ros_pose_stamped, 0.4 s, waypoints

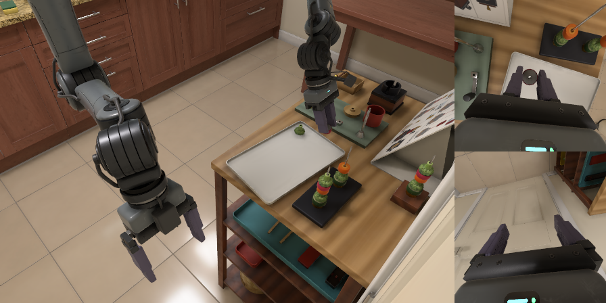R 456 -309 233, 34 0 -94, 0 100 0, 94. L 384 288 119, 43 1 -90, 2 -100 0, 31. Base. Camera 725 -443 760, -51 49 -71, 69 72 0
right_pose: {position: {x: 0.4557, y: -0.3088, z: 0.2328}, orientation: {x: 0.000, y: 0.985, z: 0.001, w: 0.171}}
right_gripper: {position: 0.0940}
left_pose: {position: {x: 0.3843, y: 0.2876, z: 0.1192}, orientation: {x: -0.976, y: -0.009, z: -0.219, w: 0.002}}
left_gripper: {position: 0.0313}
base: {forward: 0.0000, left: 0.0000, turn_left: 0.000}

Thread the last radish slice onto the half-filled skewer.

right_pose: {position: {x: 0.4559, y: -0.3094, z: 0.2323}, orientation: {x: -0.003, y: 0.986, z: 0.001, w: 0.166}}
left_pose: {position: {x: 0.4473, y: 0.2461, z: 0.1807}, orientation: {x: -0.976, y: -0.008, z: -0.218, w: 0.006}}
left_gripper: {position: 0.0261}
base: {forward: -0.0001, left: 0.0002, turn_left: 0.000}
